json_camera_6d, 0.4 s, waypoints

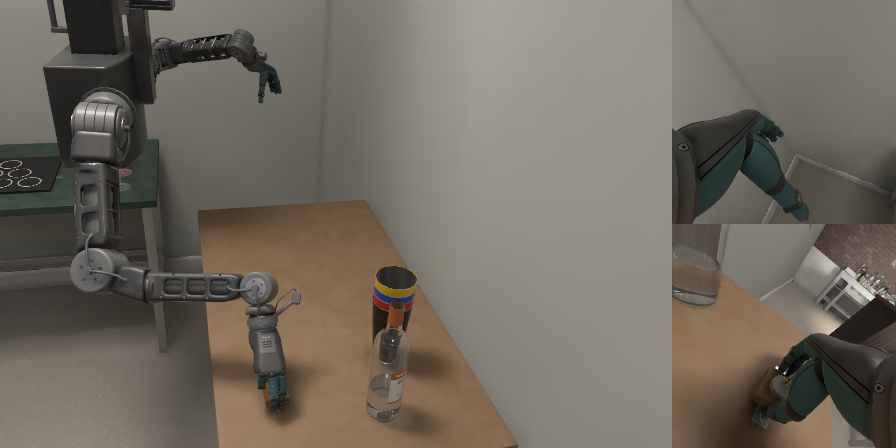R -133 355 1229, -6 86 50, 25 50 -83, 48, tips 15 13 125, 24 77 126, 6 77 125, -10 43 56. L -233 -453 2010, 8 88 47, -44 46 -77, 96, tips 15 12 123, 21 -106 124, 4 -106 125, -13 -107 122. Base. Camera 956, 6 -87 -50
{"right": {"position": [-0.133, 0.355, 1.229], "rotation": [0.966, -0.079, 0.245, 0.251, 0.501, -0.828], "gripper": 0.048, "thumb": [0.015, 0.013, 0.125], "index": [0.024, 0.077, 0.126], "middle": [0.006, 0.077, 0.125], "ring": [-0.010, 0.043, 0.056]}, "left": {"position": [-0.233, -0.453, 2.010], "rotation": [0.896, 0.147, -0.420, -0.438, 0.456, -0.775], "gripper": 0.096, "thumb": [0.015, 0.012, 0.123], "index": [0.021, -0.106, 0.124], "middle": [0.004, -0.106, 0.125], "ring": [-0.013, -0.107, 0.122]}, "base": [0.000, 0.000, 0.000]}

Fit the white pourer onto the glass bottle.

{"right": {"position": [-0.132, 0.352, 1.228], "rotation": [0.966, -0.079, 0.245, 0.251, 0.502, -0.828], "gripper": 0.051, "thumb": [0.015, 0.014, 0.125], "index": [0.024, 0.079, 0.126], "middle": [0.006, 0.079, 0.125], "ring": [-0.010, 0.043, 0.055]}, "left": {"position": [-0.233, -0.453, 2.010], "rotation": [0.896, 0.147, -0.420, -0.438, 0.456, -0.775], "gripper": 0.096, "thumb": [0.015, 0.012, 0.123], "index": [0.021, -0.106, 0.124], "middle": [0.004, -0.106, 0.125], "ring": [-0.013, -0.107, 0.122]}, "base": [0.000, 0.000, 0.000]}
